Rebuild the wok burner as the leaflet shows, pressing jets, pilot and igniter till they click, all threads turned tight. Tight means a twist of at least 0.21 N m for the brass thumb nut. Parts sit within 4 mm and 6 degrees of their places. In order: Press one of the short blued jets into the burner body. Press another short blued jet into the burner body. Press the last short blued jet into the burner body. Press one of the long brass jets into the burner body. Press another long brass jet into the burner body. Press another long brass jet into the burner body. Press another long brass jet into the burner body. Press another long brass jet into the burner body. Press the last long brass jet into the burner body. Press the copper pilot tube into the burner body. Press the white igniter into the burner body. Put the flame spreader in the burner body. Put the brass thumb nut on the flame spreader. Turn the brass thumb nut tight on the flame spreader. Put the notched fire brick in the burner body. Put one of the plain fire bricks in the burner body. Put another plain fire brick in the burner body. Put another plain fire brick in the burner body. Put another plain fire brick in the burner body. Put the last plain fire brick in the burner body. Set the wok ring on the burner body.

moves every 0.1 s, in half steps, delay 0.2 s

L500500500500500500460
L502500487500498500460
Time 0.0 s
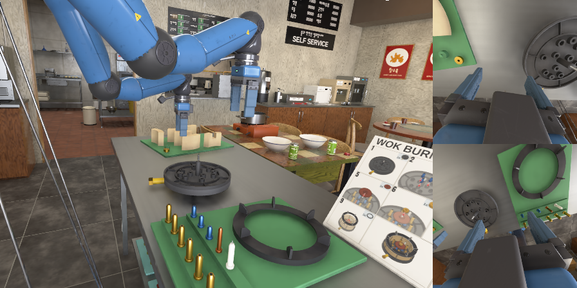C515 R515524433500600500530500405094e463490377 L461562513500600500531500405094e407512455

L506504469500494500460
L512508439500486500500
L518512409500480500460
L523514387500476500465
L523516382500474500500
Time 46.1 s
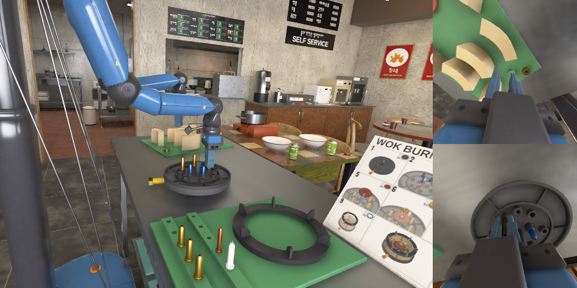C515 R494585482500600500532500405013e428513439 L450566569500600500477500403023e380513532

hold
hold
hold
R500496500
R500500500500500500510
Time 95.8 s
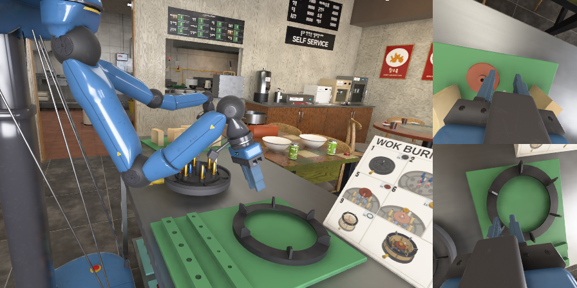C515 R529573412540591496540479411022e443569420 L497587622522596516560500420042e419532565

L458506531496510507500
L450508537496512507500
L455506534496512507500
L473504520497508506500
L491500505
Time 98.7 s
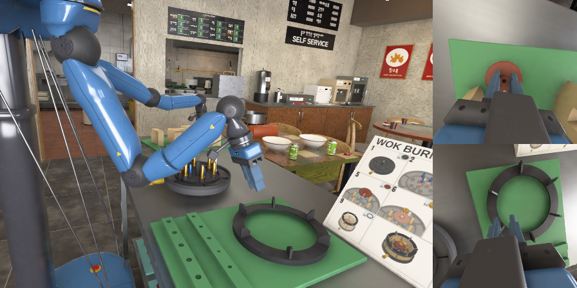C515 R529573412540591496541479411022e443568419 L483593632517598511553500415023e414531572

R499448499e506456500 L499444499e499462499
R499450499e506458500 L499448499e499462499
R499458499e500460500 L500456500e500462500
R500464500e499462501 L500462500e500462500
R500462500e500462500 L500460500e500462500
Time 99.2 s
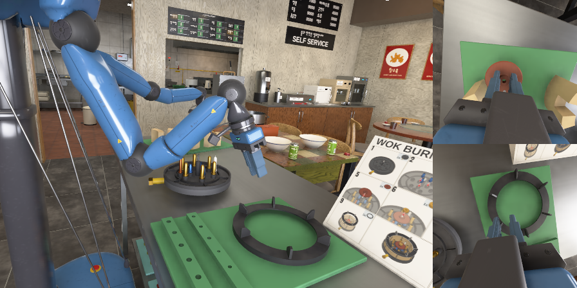C515 R529561412541591496540478411022e444557419 L483581632517598511553500415023e414521572

R500462500e500462500 L500458500e500462500
R499462499e499462501 L499460499e499464499
R499462499e499462501 L499460499e499462499
R499462499e499462501 L499462499e500462500
R499464499e499462501 L499462501e500462500
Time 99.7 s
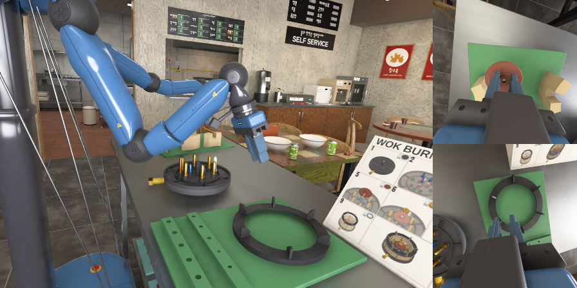C515 R529551412540591496540478411022e444549419 L484572632517598511553500415023e414512572

R500470500e494464500 L499468501e500462500
R500484500e493474501 L500480500e500472500
Re496490501 Le500488500
hold
hold
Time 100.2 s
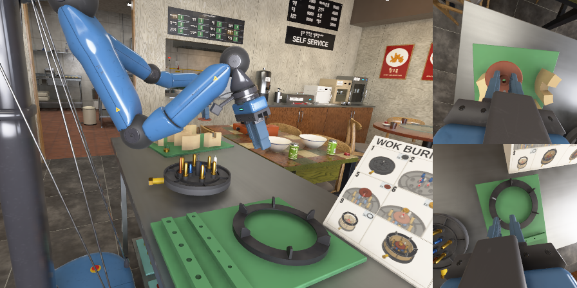C515 R529543412541591496540478411022e443539419 L483564632517598511553500415023e414502572

hold
L499496496
L499496479500502500500
L498496455500506500500
R499498499 L501496419500514500500
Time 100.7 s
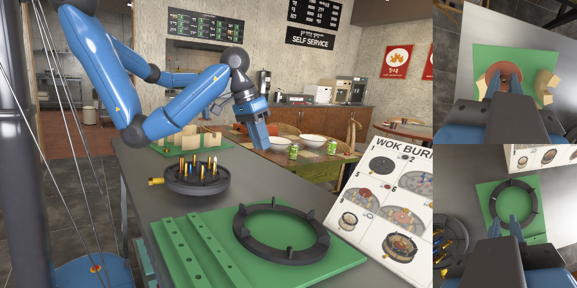C515 R529543412540591496541478411022e443539420 L484564632517598511553500415023e414503572

L499496391499518501500
L499496374499520501500
L501496370499520501500
L501496370500522503500
L501496373499522501500
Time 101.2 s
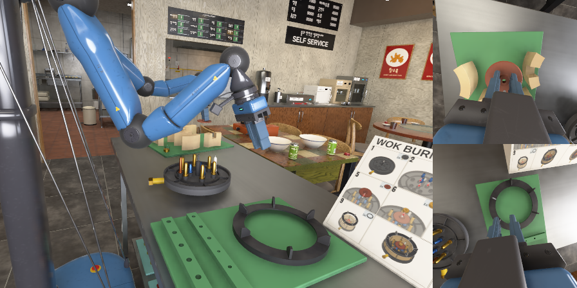C515 R529543412540591496540478411022e443539419 L484563605518598508540500409023e408523554

L501496373499522501500
L499496371499522501500
L501496370499520501500
L501496370500520500500
L501496370500522500500
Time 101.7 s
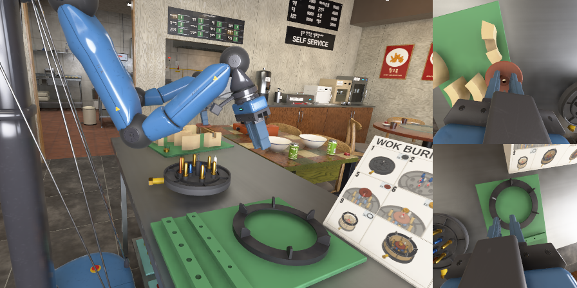C515 R529543412540591496540478411022e443539420 L484563574518598505523500403023e404531540

L501496370499522501500
L502496371497522500500
L501496373499522499500
L499496371500520500500
L499496371500520500500
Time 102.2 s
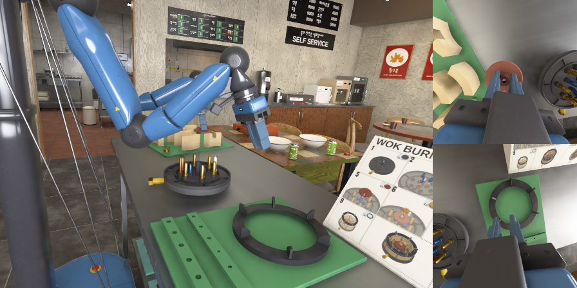C515 R529543412540591496540478411022e443539420 L485562535519598500501500400023e401536524

L501496373499522499500
L502496371499522499500
L502496371499522499500
L501498373499520499500
L500504376499520499500
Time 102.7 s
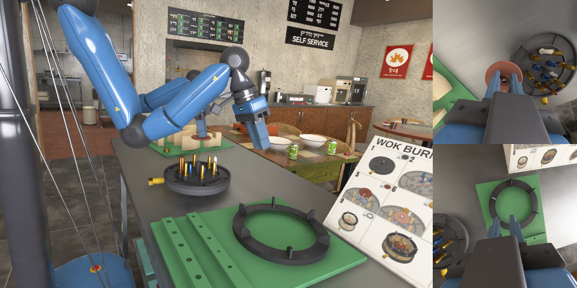C515 R529543412540591496540478411022e443539420 L486561499519598497481501402023e402535511

L500510384499520499500
L499518418499514499500
L500520453499508499500
L499514482
hold
